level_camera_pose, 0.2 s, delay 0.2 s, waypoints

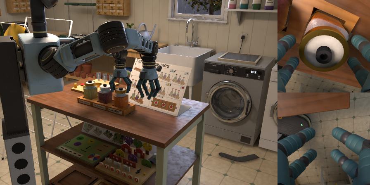R 47 448 1214, 0 100 0, 76 0 -65, 22, tips 19 -19 131, 19 19 131, -19 19 131, -19 -19 131. L -105 541 1554, 0 100 0, 98 0 -21, 76, tips 19 46 131, 19 -46 131, -19 -47 131, -19 46 131. Base. Camera 678, 0 34 94, 100 -1 0
R512612553500600500576500435022t500500500i500500500m500500500r500500500 L474635639500600500598500479076t500500500i500500500m500500500r500500500 B500500500

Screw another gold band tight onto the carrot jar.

R512612554500600501576500435022t500499500 L474635638500600500593500536064t500494500i500506500m500506500r500494500 B500499500
